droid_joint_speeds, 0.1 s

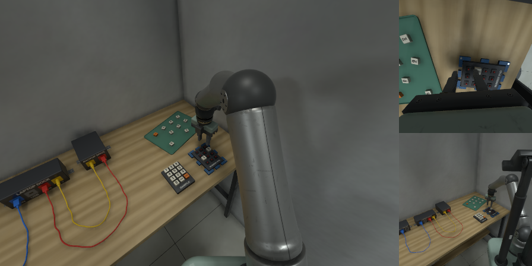R joints -14 39 0 92 0 49 52, 591 133 61, 0 0 -100, -62 -79 0, 37. Torso joints 468. Base. Head 0 45. Camera 14 151 683, 71 0 -71, 1 -100 0

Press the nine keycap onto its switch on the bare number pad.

[0.11, 0.41, 0.39, -0.81, -0.34, 0.43, -1.33, 0.67, 0.000, 0.000, 0.000, 0.00, 0.00, 0.00]
